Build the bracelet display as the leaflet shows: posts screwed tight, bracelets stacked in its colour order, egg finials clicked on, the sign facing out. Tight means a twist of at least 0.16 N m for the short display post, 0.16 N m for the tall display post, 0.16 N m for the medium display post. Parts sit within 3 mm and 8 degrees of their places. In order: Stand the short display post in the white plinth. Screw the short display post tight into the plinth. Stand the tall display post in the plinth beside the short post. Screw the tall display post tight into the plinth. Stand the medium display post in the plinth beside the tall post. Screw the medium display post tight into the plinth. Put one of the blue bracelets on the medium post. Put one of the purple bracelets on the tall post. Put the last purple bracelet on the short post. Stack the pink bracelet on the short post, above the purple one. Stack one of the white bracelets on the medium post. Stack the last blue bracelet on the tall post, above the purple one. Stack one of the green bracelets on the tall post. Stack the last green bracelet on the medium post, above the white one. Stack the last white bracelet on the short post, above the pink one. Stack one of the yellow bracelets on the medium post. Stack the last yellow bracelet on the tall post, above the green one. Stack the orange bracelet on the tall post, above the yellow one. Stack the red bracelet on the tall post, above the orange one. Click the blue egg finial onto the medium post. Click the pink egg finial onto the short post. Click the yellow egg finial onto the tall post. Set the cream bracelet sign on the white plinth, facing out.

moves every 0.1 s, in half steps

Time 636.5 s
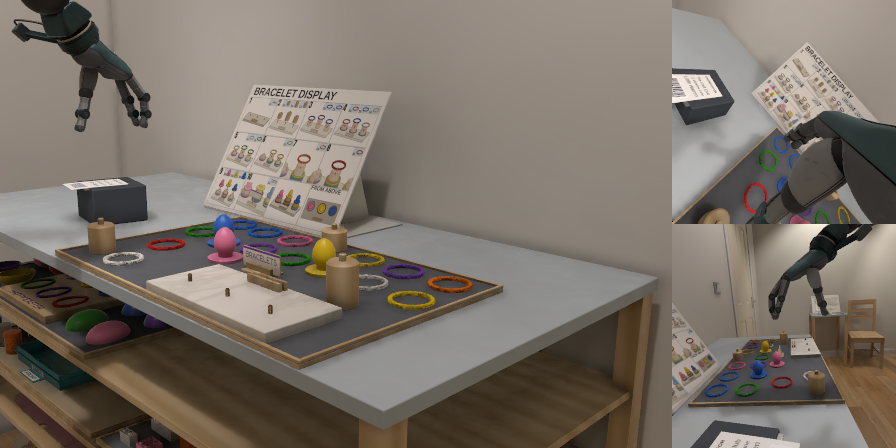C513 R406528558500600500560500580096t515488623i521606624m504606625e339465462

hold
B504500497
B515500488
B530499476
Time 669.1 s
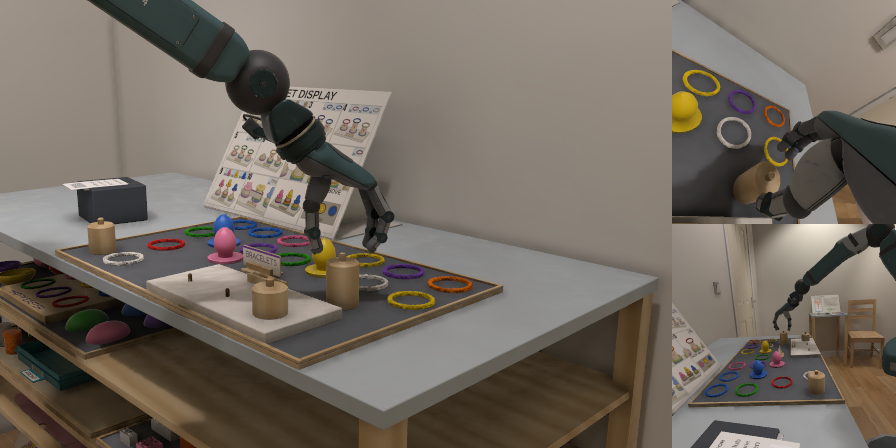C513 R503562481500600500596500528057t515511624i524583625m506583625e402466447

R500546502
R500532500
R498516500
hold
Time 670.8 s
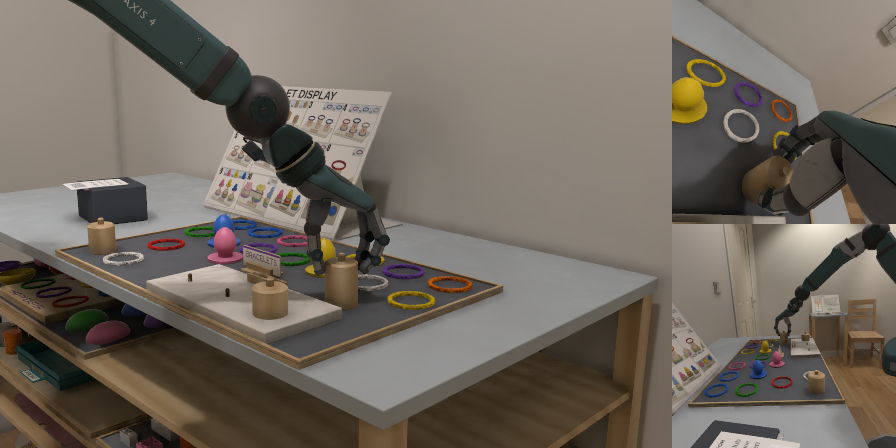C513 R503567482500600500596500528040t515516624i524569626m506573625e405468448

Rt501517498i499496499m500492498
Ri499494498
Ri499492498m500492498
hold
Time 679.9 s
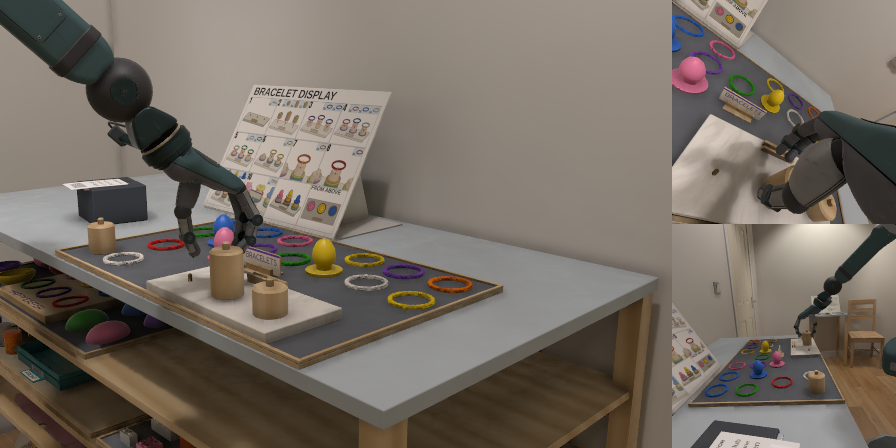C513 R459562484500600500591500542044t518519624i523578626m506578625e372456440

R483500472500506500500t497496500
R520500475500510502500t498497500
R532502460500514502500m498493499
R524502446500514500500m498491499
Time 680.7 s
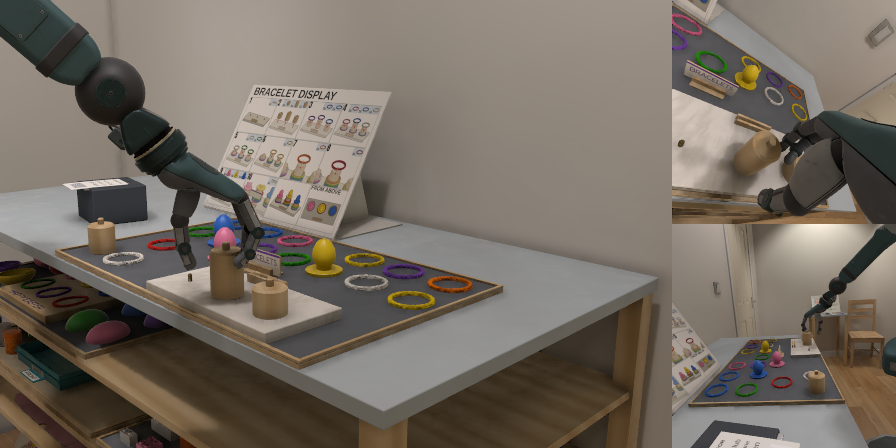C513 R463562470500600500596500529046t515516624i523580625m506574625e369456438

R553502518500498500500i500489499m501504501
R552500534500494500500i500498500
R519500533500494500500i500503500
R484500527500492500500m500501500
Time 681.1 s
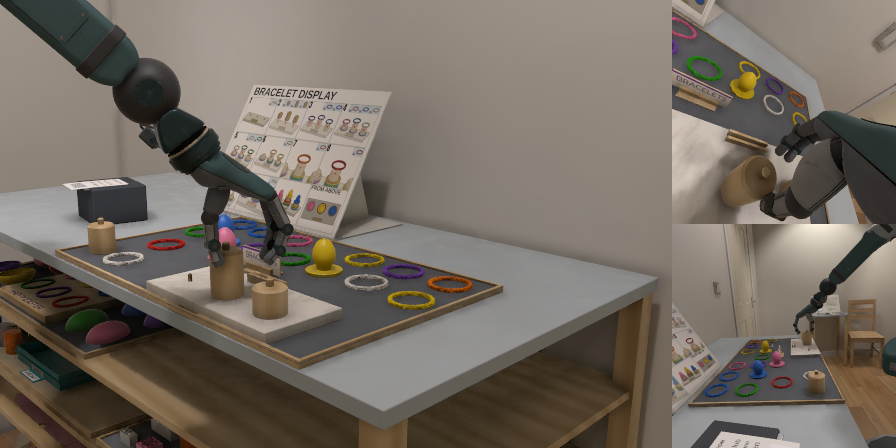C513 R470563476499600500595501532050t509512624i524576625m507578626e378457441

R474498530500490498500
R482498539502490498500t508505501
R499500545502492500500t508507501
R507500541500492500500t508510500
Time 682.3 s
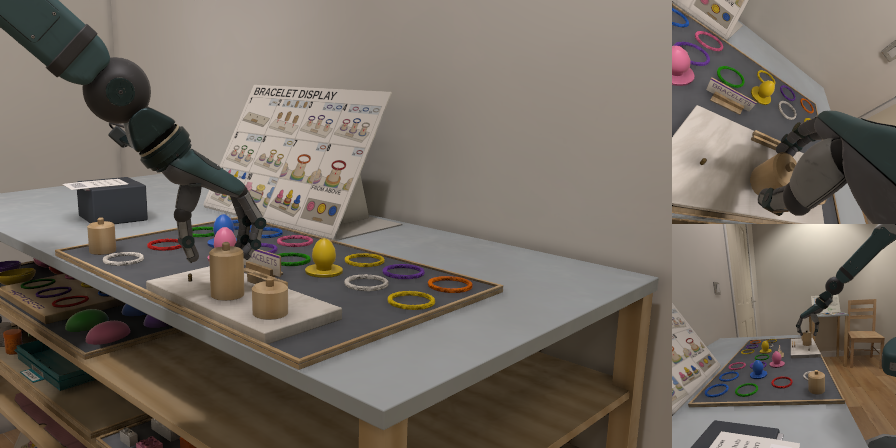C513 R462562478500600500593500536051t515516624i524581625m507584626e370456439

R503502441500514500500m498491498
R490502447498512500500i499495500m499492498
R507502467498508502500i498490500
R533502491i499486501m500501501
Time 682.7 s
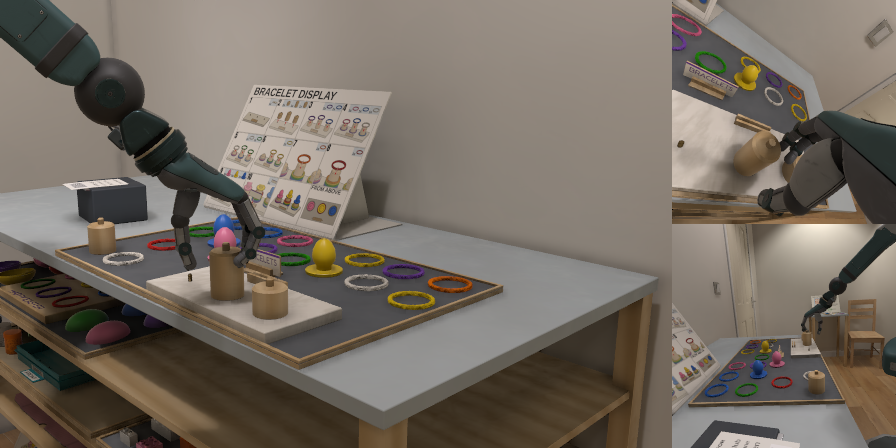C513 R463562470500600500596500529047t515515625i523580625m506575624e369456438

R553502518498498500500i499489500m501503501
R552500534500494500500i500498500
R519500533500494500500i501502500
R485500523500494498500i501504500m500501500
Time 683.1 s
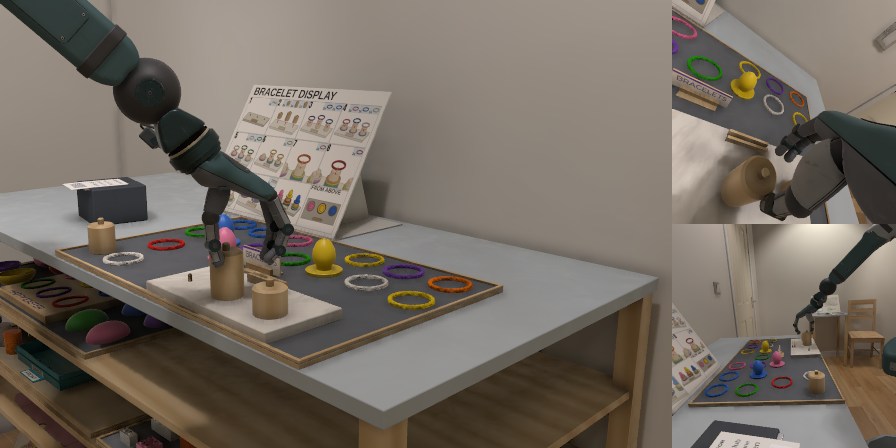C513 R470563476499600500595501532049t509512624i524576626m507578625e378457441

R480498513t505503500
Rt507504500
R500500502500500500500t508505500
Rt508506500
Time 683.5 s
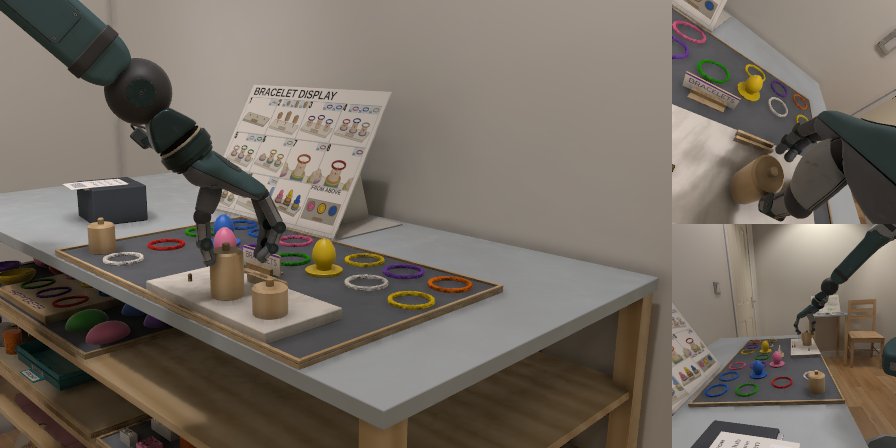C513 R468563477500600499594500534052t512512624i524578625m506578625e376457440

Rt508507500
Rt507508500
Rt507509500
Rt506510499
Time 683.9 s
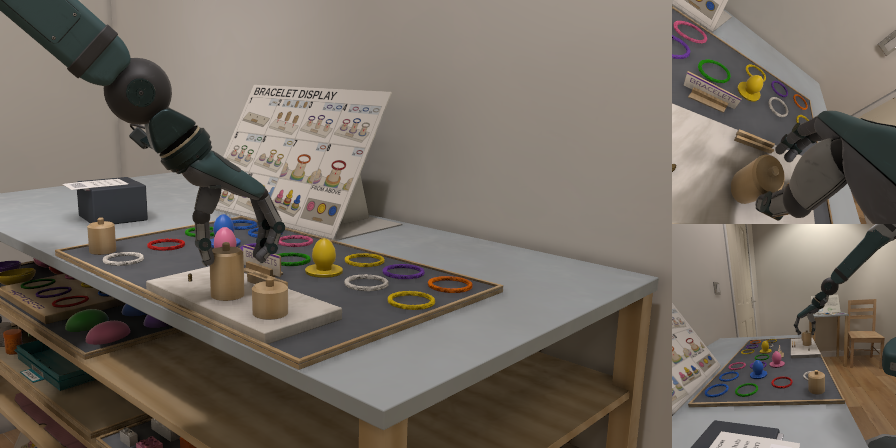C513 R468563477500600499594500534052t515511625i524578625m506578625e376457440

R500498510502498500500t506511499
R494498527502494500500
R496498539502492500500t505513499
R509500541500492500500t504514499
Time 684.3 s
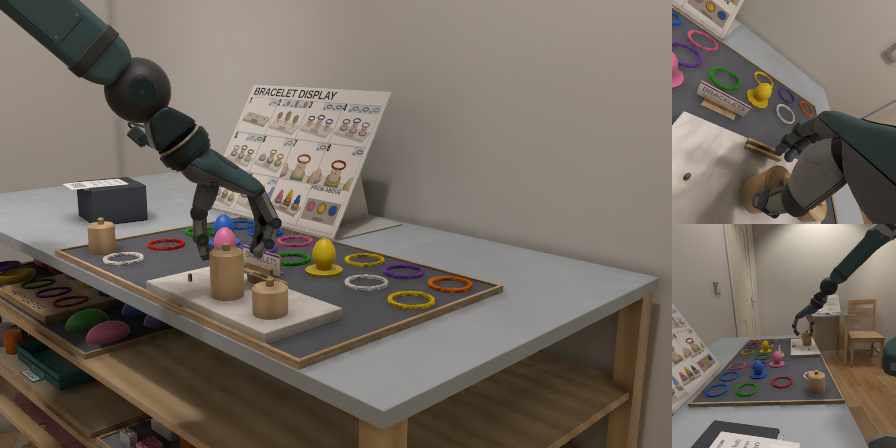C513 R467562483500600500592500538051t520512624i524578625m506578625e376457441

R501500534500492500500t501514499
R473500521502492500500t497512499
R445498501t496506499
R438498479t496495500
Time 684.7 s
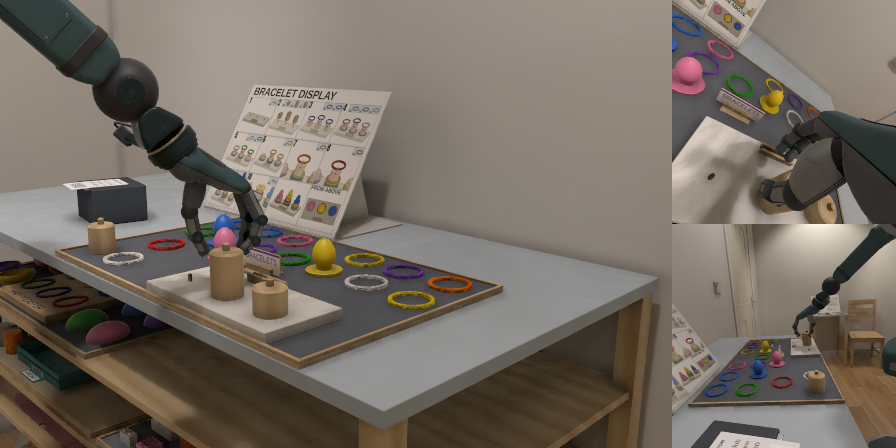C513 R460562485500600500591500542038t519525623i524578625m506578625e373457441

R463500473500502500500t496491501
R506500475500506500500
R531502469500512502500
R531502451500516502500m498494499
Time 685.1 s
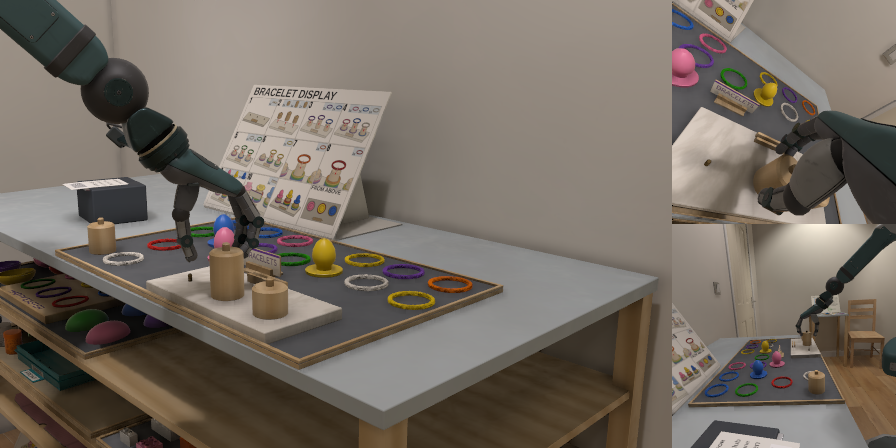C513 R461562479500600500593499537050t515516624i524578625m508584626e370456439

R513500441500516502500t500499500m498492499
R493500442498512500500m498491499
R497502456498510500500i498492500m499493499
R521502478i498487500m500499500
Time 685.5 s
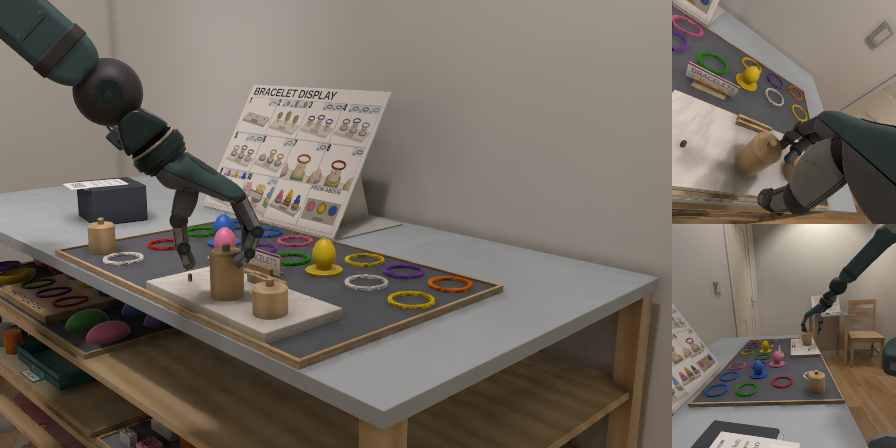C513 R462562470500600500596500529048t515516624i524584626m506575625e368456438

R543502505i499487499m501502500
R557500527500496500500i500494499m501503501
R538500534500494500500i500501500
R500500528500492500500
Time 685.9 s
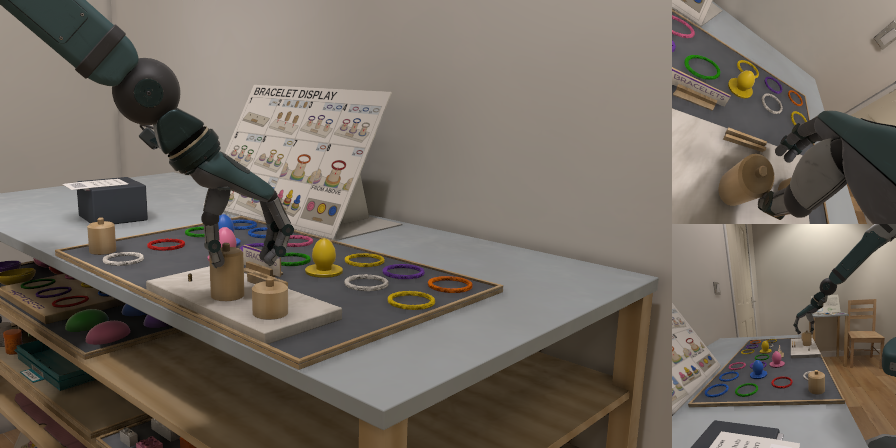C513 R471563475499600500595501531050t511512624i523576625m507578626e377457441

R476498528500492498500i500503501m500501500
R477498536502490498500t506504500
R490500542502490500500t507506500
R505500544500492500500t508508500
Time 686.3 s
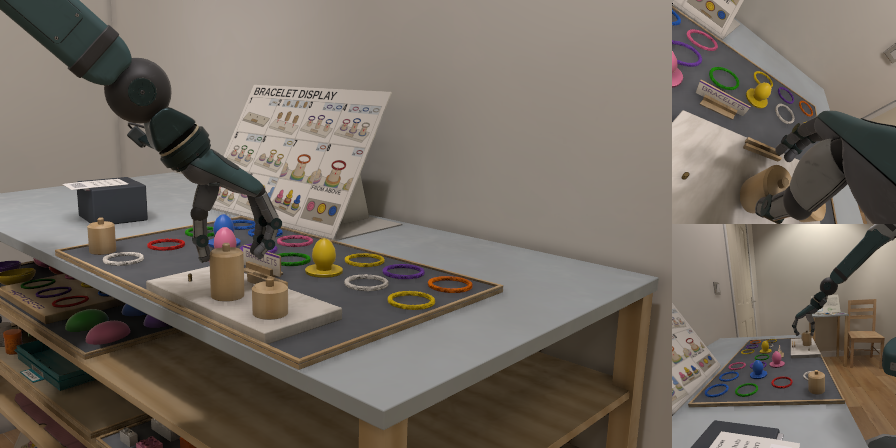C513 R467563482500600499592500538055t515508624i523578626m507578625e376457441

R498500537500492500500t505511500
R473500521502494500500t502513500
R447498500502496500500t500509500
R440498481t498500500
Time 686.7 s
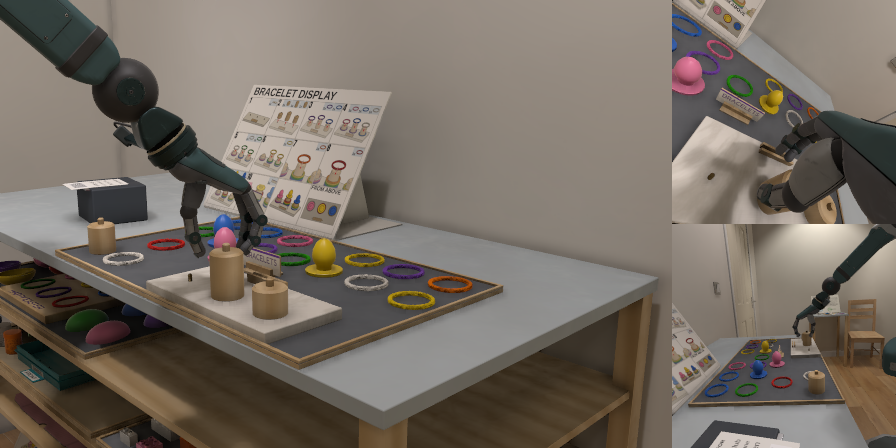C513 R460562485500600500591500542043t519520624i523578626m507578625e373457441

R463500473500502500500t497496500
R506500475500508502500
R529502469500512502500m499496499
R531502451500514502500t499499500m498493499
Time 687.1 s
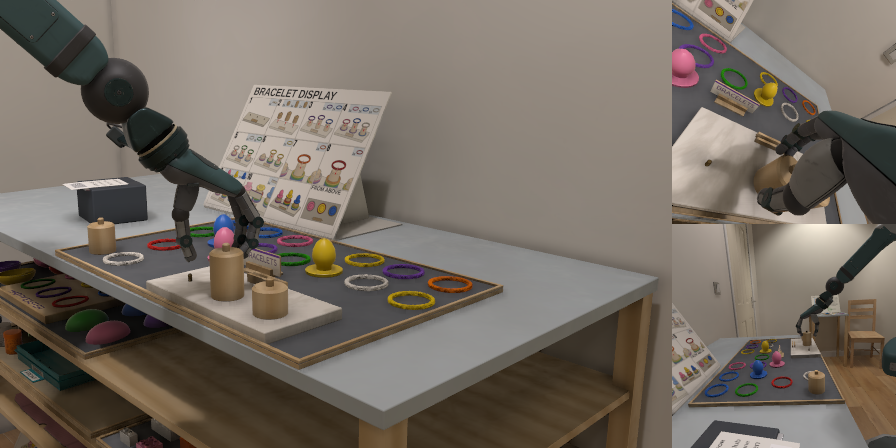C513 R461562479500600500593500537050t516516624i524578626m508584626e370456439

R513500441498514500500m497492499
R495500442498514500500i499497499m498491499
R497502456500510500500i498492499m499492499
R521502476498506500500i498486499m500499500
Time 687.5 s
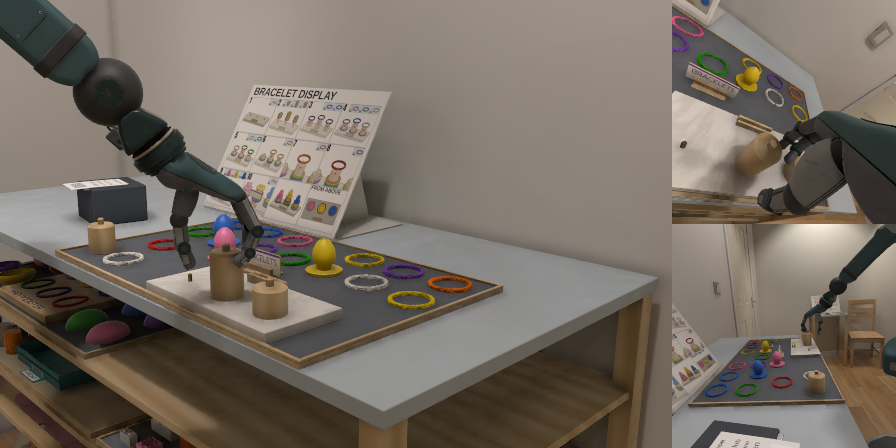C513 R462562470501600500596499529049t515516624i524584625m506575625e369456438

R543502503498502502500i499486499m501502500
R557500527500498500500i500494500
R538500534500494500500i500501500m501502500
R500500528500492500500i501504501
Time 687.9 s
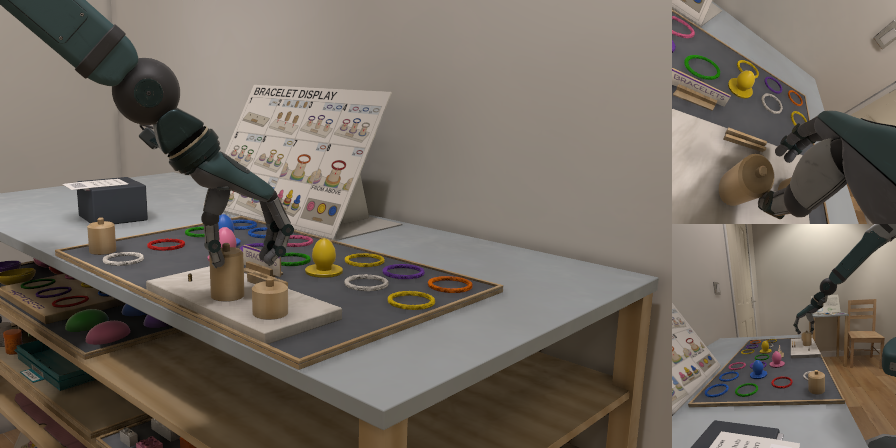C513 R471563475499600500595501531049t511513624i523576625m507578625e377457441

R478498528500492498500m500501500
R475500536500490498500t507503500
R489500544500490500500t509505500
R505500544502492500500t509508500
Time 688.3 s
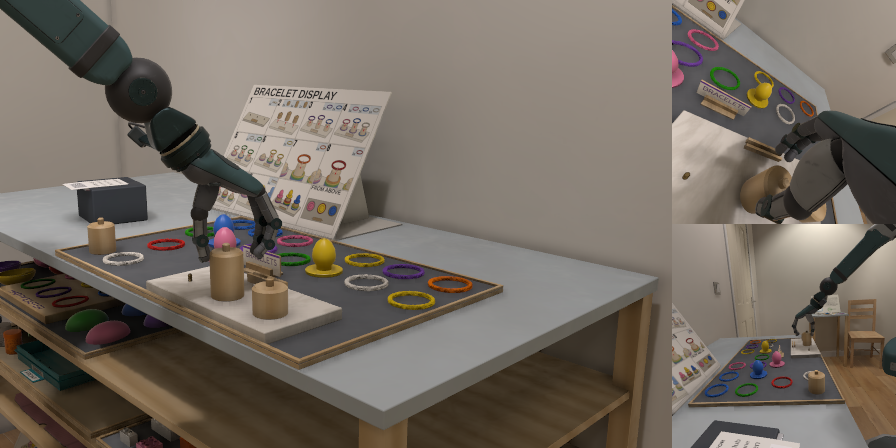C513 R467563483500600499592500539055t515508624i524578626m507578625e376457441

R499498535502494500500t506511500
R471498521500494500500t502512500
R447498500500494500500t500508499
R440500479t497500500
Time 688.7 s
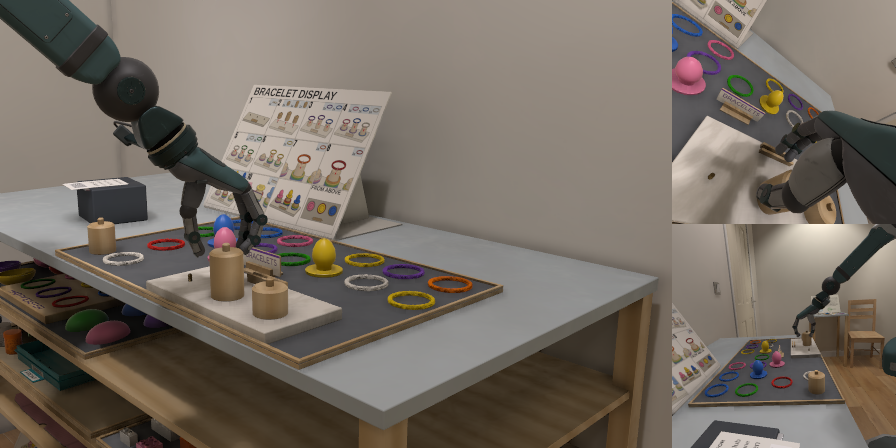C513 R460562485500600500591500542043t519520624i524578626m507578625e373457441

R473502470496498499500t496497500
R529504469489494496500t497496500
R552504473485486492500t498497500
R534504482482478491500m498496500
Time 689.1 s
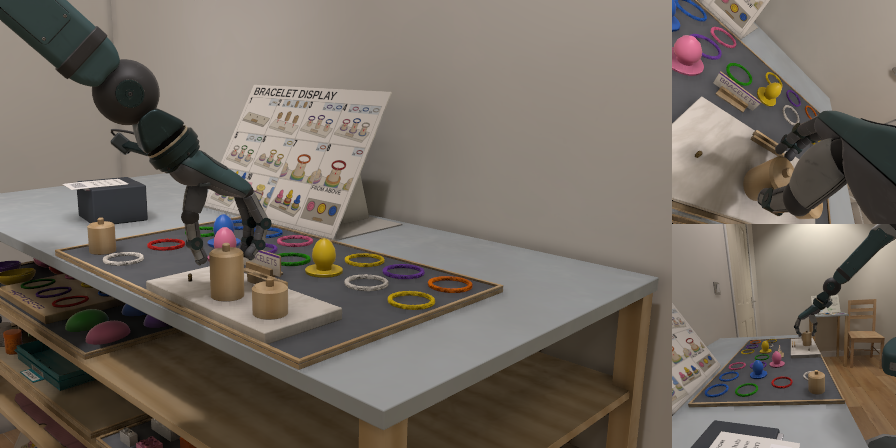C513 R464563479505600492587500549048t515516624i524578626m507579625e373456440

R507500495482472489500
R498500500482472489500
R498502502484472486500
R496502503484472486500
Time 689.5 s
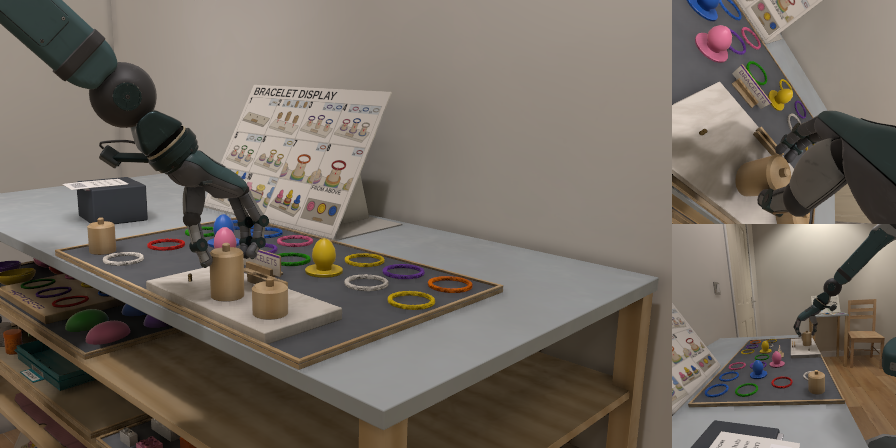C513 R465563479517597481575500567048t515515624i524578626m506578625e373456440

R496500503486478490500m500501500
R498500500493490495500
hold
hold
R498500500500500500500
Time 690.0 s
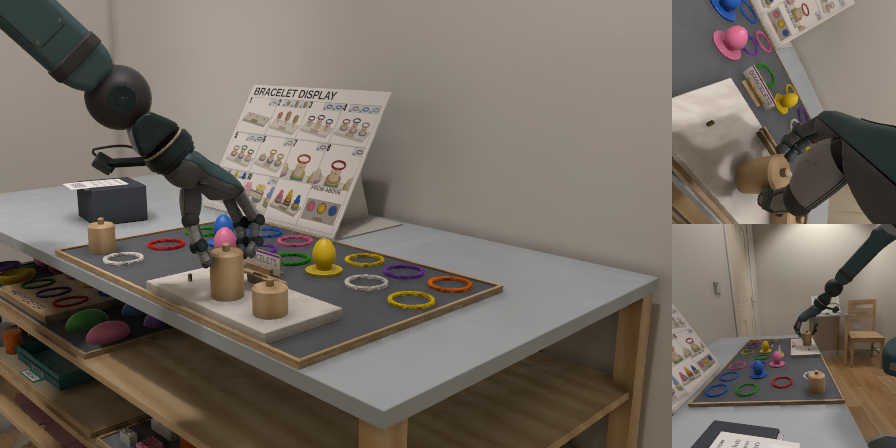C513 R464563479522595478570500572048t515515624i524578626m506579625e372456440

Rt500505500i500494500m500495500
R498498500
Ri500494500m500495500
Rt500499500i500494500m500495500
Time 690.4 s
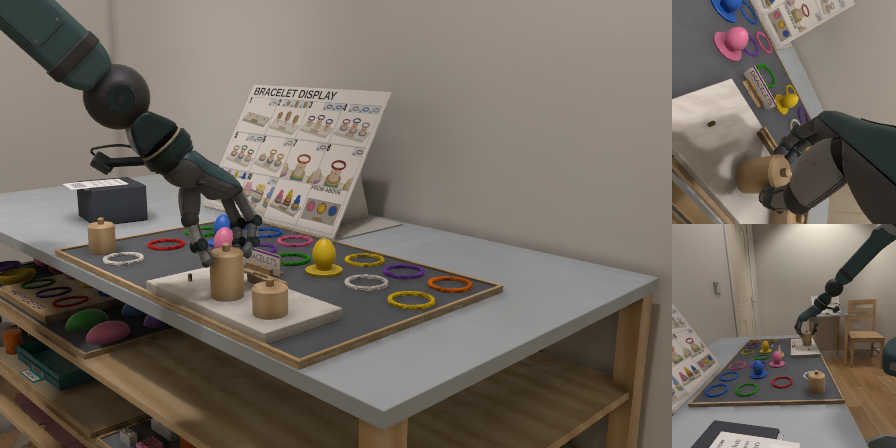C513 R464563479522595478569500572040t515518624i524573626m506574626e372456440

Ri500498500m500495500
Rt500505499i499497499m500498499
Rt501516497i499493498m500495498
Rt502526494i498488497m500491496
R500500500t502527494i498487497m500488496
R502500500507510505500t502527493i498486496m500488496
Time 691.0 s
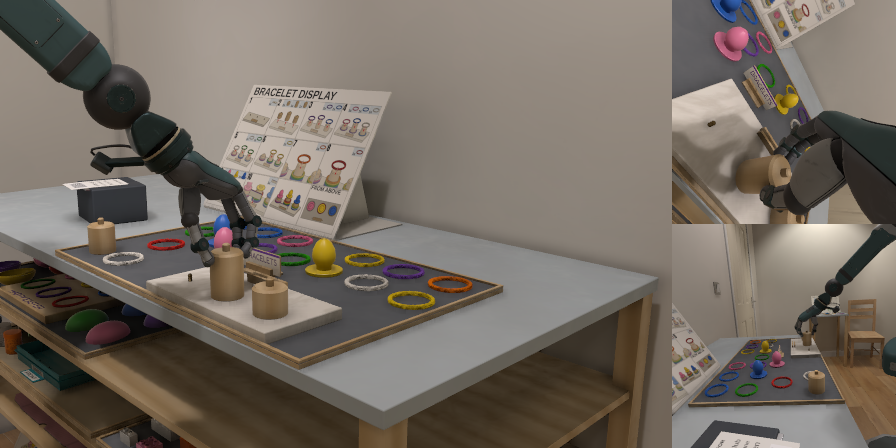C513 R464563479522595478570500572037t515520624i524571625m506572625e372456440

R504498499514522510500
R504498497516526514500
R506498497516528514500t505526493m499487496
R505498495516528512500
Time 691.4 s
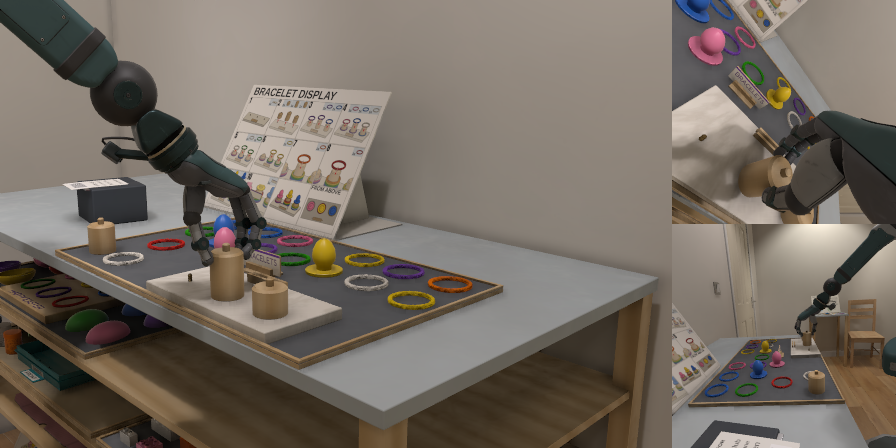C513 R464563479510598486581500558036t512520624i524570625m506572625e373457440

R505498495516528510500
R503500493518528509500
R503500493518530509500t507527493i498488497
R503500493517530507500
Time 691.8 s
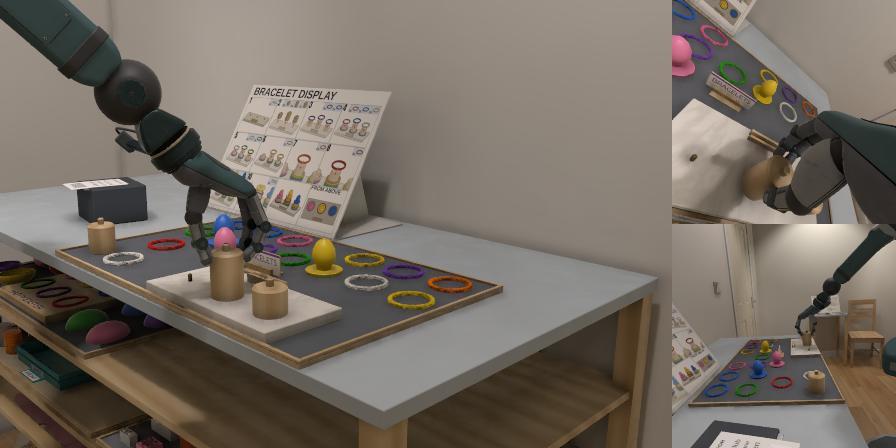C513 R464563479501600497592500540036t511520624i524569625m506572625e374457440

R503500493519528505500t510527493
R503500491519528505500
R503500491519530505500
R501500492519530505500
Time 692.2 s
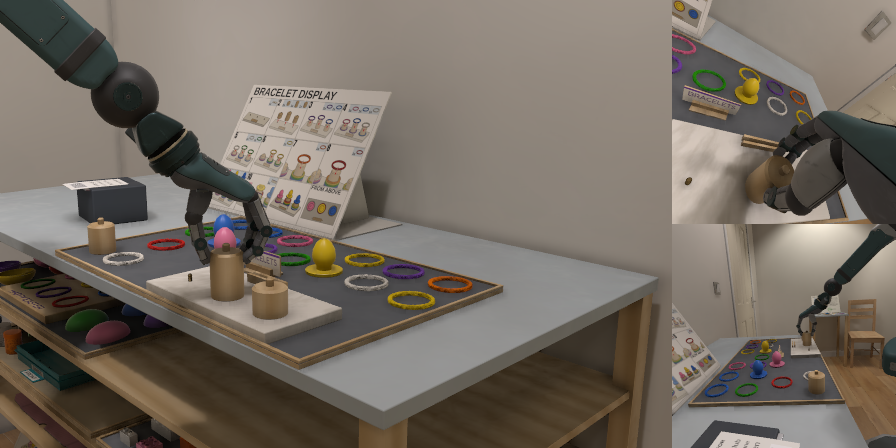C513 R465563479498599511598500520035t510520624i524569625m506572625e373456440

R501500492521528503500t512527493
R501500492520528501500
R500500490520526501500
R501502492512518500500
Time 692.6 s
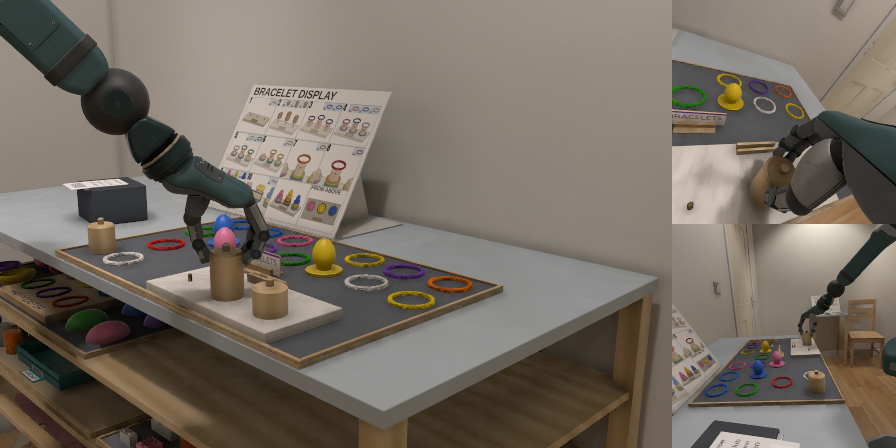C513 R465563479500597526600500501035t514521624i524569625m506573625e372456439

hold
R501500492
R501500492500502502500
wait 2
Rt505520495i498491498m500489497
Rt502507499i499497499m500496499
Rt500499500i500501500m500501500
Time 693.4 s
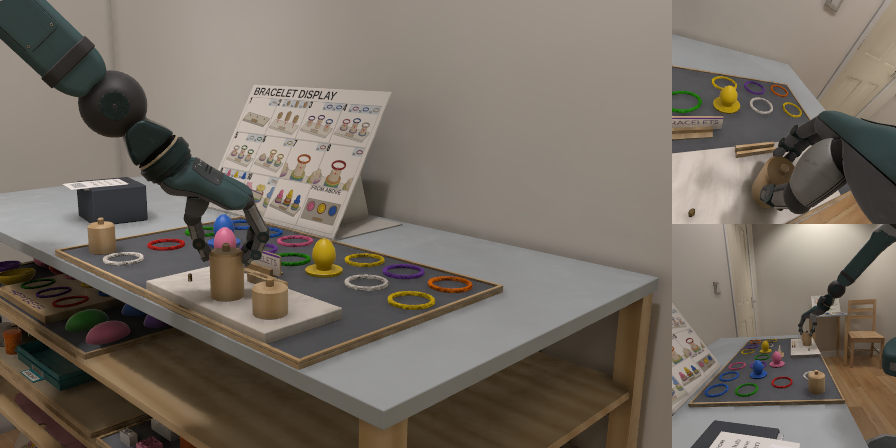C513 R465563479501596528600500498037t515520624i524570625m506573625e372456439

Rt500497500i500503500m500503500
Rt500495500i500504500m500505500
Rt499495500i499508500m500506500
R500500498t500497500m500503500
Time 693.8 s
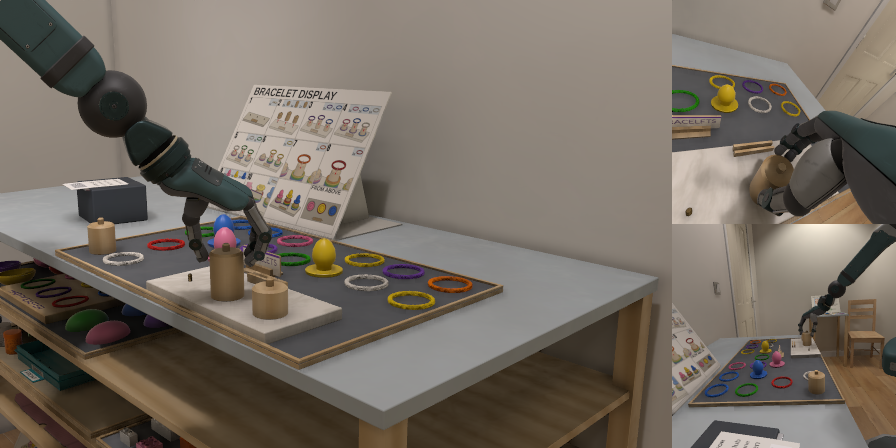C513 R465563478501596528600500497048t515515624i524577625m506579625e372456439

Rt500499500i499504500
R500496500t500496500i500505500m500504500
R500480500
R498466502
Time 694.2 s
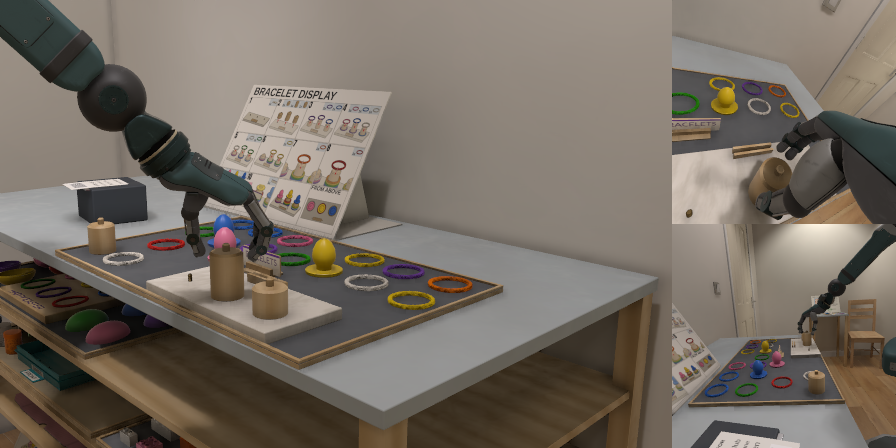C513 R465560478501596528600500497056t515511624i524582625m506582625e371456438

R486466516498492498500t500499500
R471476535496484499500
R456486554494474499500
R446490565494468499500
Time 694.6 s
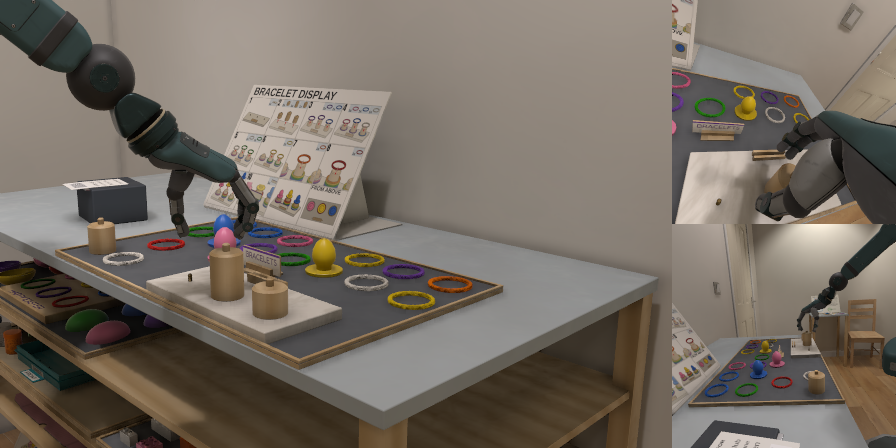C513 R457556486498597524599499512057t515511624i524583625m506583625e365456437

R441494572494466499500
R439496575494466499500
R439498573494466499500
R439500573493466497500
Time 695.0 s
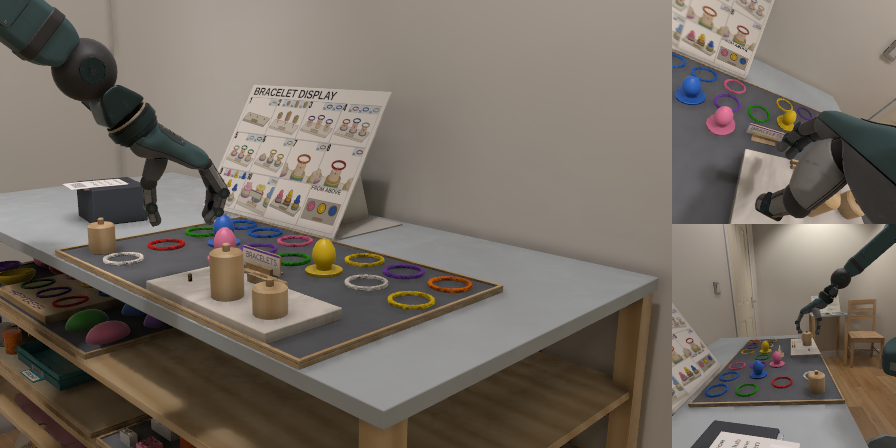C513 R445555500495598518593499536057t515511624i524583625m506583625e362456435

R439502575493464497500
R439502575493466497500
R437502575495466497500
R437502573495466497500
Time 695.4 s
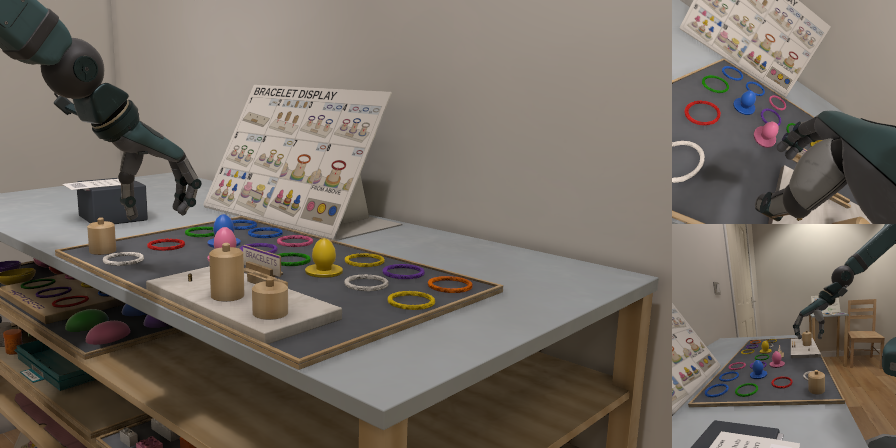C513 R433555514494599511581498559057t515511624i524583625m506583625e363456435

R437504575495466497500
R435506575495466497500
R433506573495466497500
R433506573495466495500
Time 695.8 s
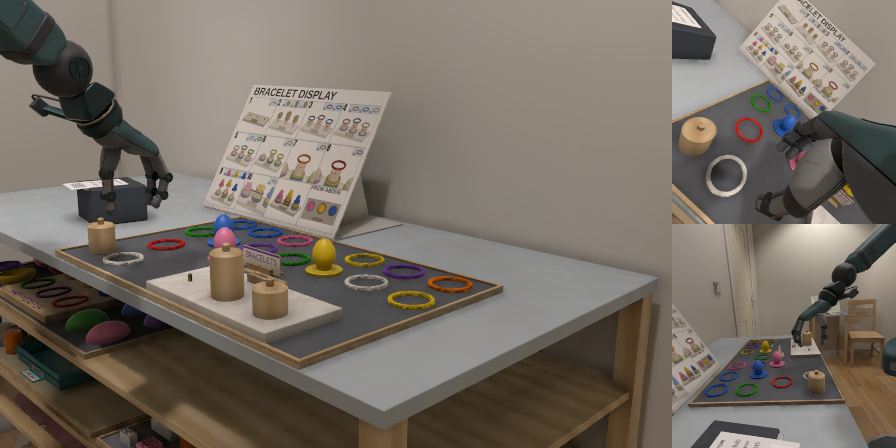C513 R420556528495600505563499577057t515511624i524583625m506583625e366456439

R433510575495466495500
R431512578495466495500
R434514571497468494500
R439516564497472496500
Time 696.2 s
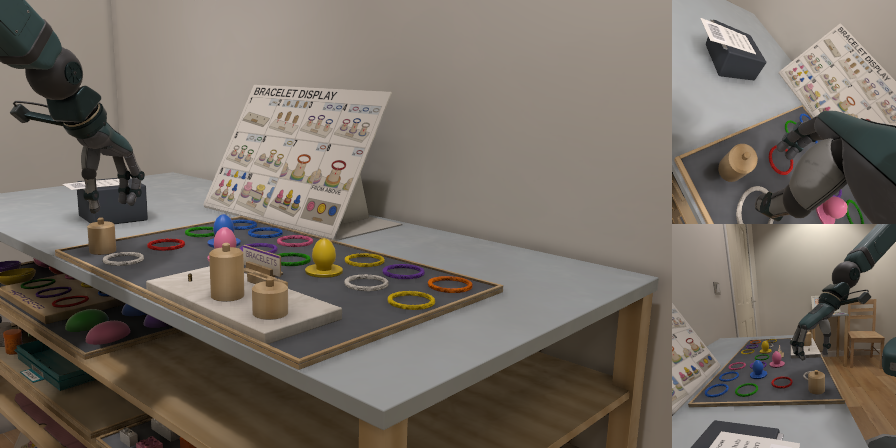C513 R408559543499600501543500590057t515511624i524583625m506583625e369457447

R453518548498480498500
R469518533500488498500
R482510517
R491504506502498500500
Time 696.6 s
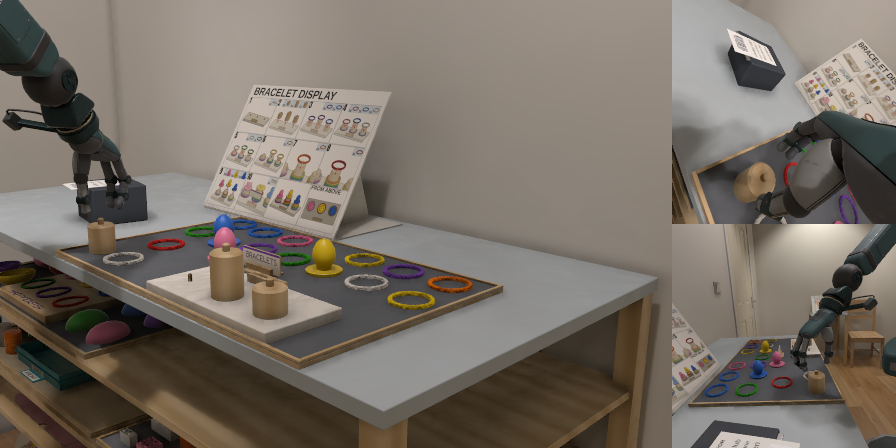C513 R402562549500600500535500594057t515511624i524583625m506583625e370458453

hold
R498500500
hold
hold
R500524500
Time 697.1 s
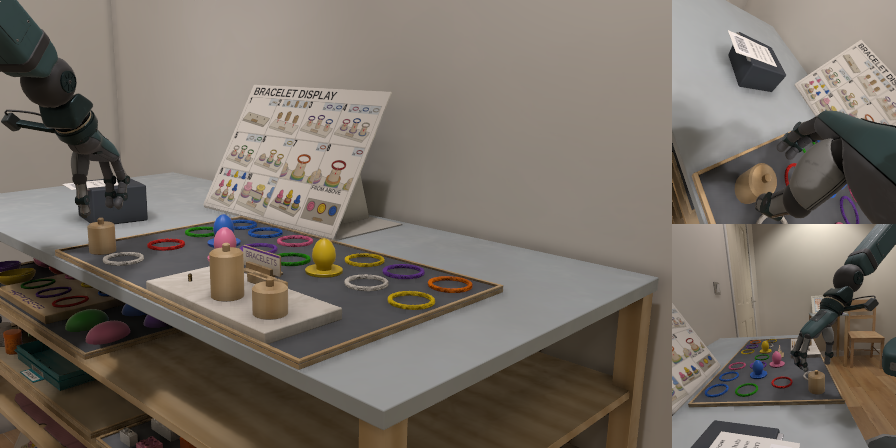C513 R402562549500600501535499594057t515511624i524583625m506583625e370458453

R500546500
R500546500
R500532500
R500516500500500500500
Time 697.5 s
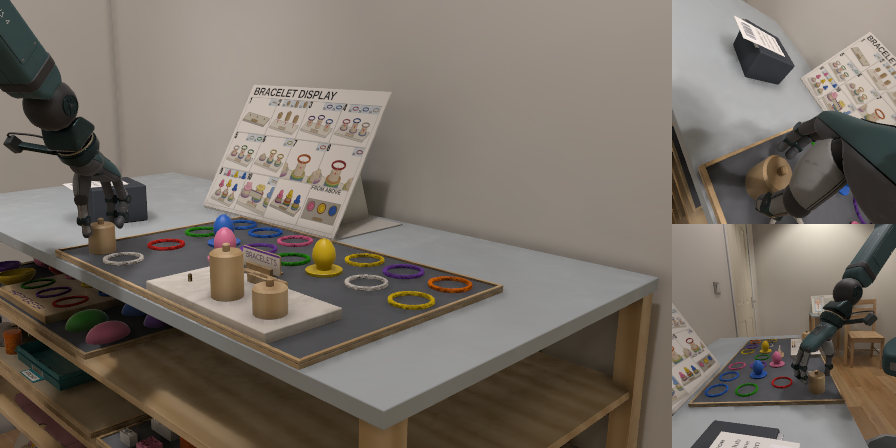C513 R402571549500600500535500594057t515511624i524583625m506583625e372459459

hold
hold
Rt500505500i500495500m500495500
hold
Rt500505500i500495500m500495500
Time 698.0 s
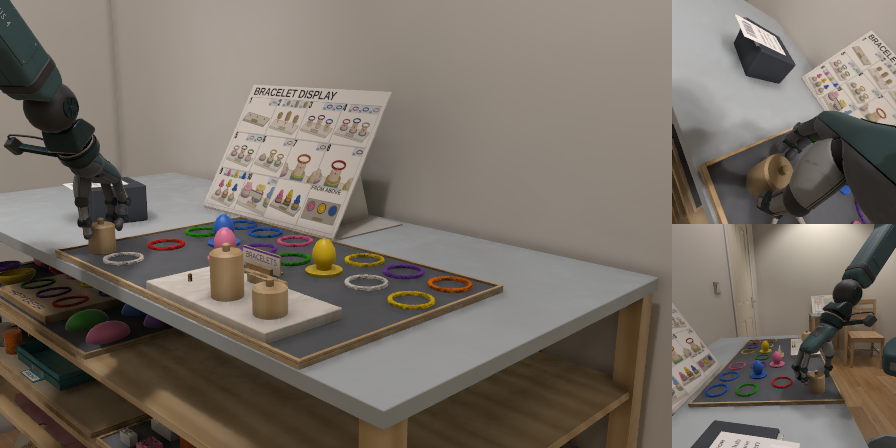C513 R402571549500600500535500594051t515514624i524579625m506580625e372460459

Rt500504500i500495500m500495500
Rt500504500i500495500m500495500
Rt500504500i500495500m500495500
Rt500504500i500495500m500495500
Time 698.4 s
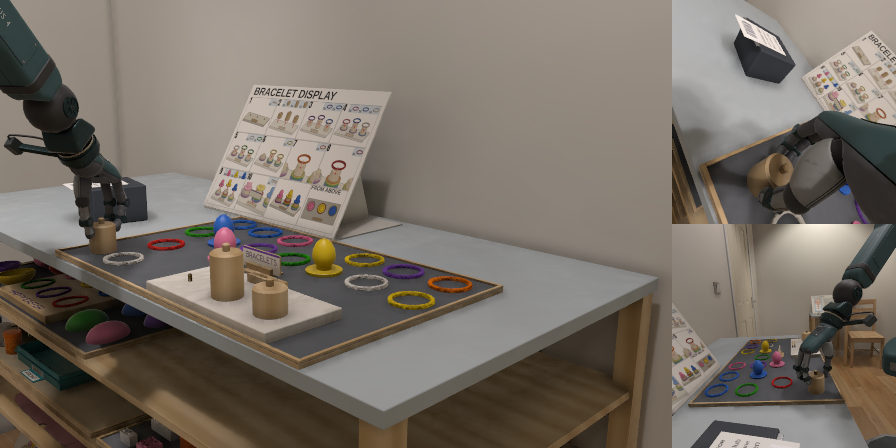C513 R402571549500600500535500594041t515518625i524574625m506574625e372460459

Rt500499500i500495500m500495500
Rt500504499i500498499m500498499
Rt501513498i499496499m500496498
Rt501521495i499493498m500494497
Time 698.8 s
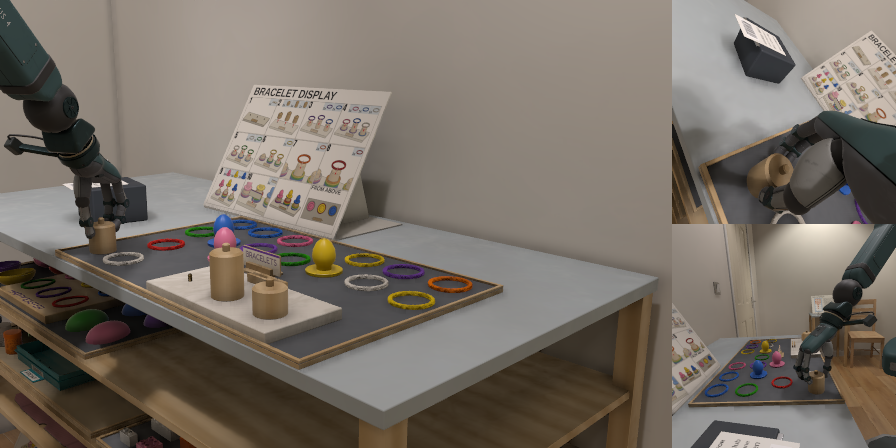C513 R402571549500600500535500594038t515519624i524572625m506572625e372460459

Rt501521495i499492498m500492497
Rt501520496i499490498m500490498
Rm500490497
hold
